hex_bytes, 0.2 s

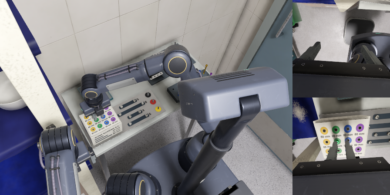R -168 964 523, 0 100 0, 85 0 53, 20. L -196 821 252, 0 100 0, 86 0 52, 110. Base. Camera 1944, 3 84 54, 100 -4 0

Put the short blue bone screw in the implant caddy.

7C8A307B9800800800D16800800800800800800000800800800
